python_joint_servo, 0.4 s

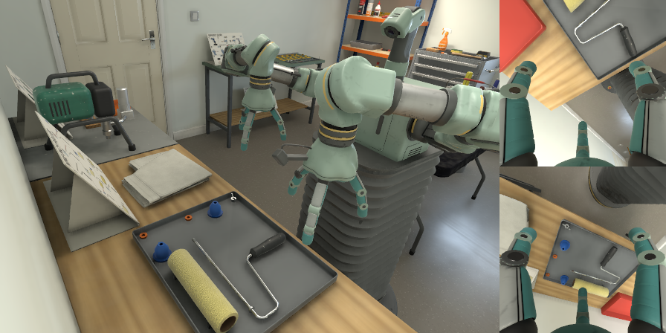R joints 104 33 -78 109 -120 131 121, 434 -134 268, 0 0 -100, 0 100 0, 142, tips 0 -82 147, 71 41 147, -71 41 147. L joints 118 36 -105 77 -109 120 -91, 553 250 293, 0 0 -100, 0 -100 0, 142, tips 0 82 147, 71 -41 147, -71 -41 147. Torso joints 323. Base. Camera 940 554 654, -50 -71 -50, -83 55 6
right.servo_j([1.813, 0.574, -1.367, 1.896, -2.095, 2.287, 2.119])
right.gripper.move(0.142)
right.move_thumb(0.000, -0.082, 0.147)
right.move_index(0.071, 0.041, 0.147)
right.move_middle(-0.071, 0.041, 0.147)
left.servo_j([2.059, 0.622, -1.830, 1.351, -1.905, 2.087, -1.580])
left.gripper.move(0.142)
left.move_thumb(0.000, 0.082, 0.147)
left.move_index(0.071, -0.041, 0.147)
left.move_middle(-0.071, -0.041, 0.147)
torso.move(0.323)
base.move(0.000, 0.000, 0.000)

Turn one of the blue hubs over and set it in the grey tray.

right.servo_j([1.816, 0.580, -1.359, 1.916, -2.092, 2.292, 2.131])
left.servo_j([2.068, 0.631, -1.825, 1.376, -1.905, 2.090, -1.565])
base.move(0.077, 0.040, 0.068)
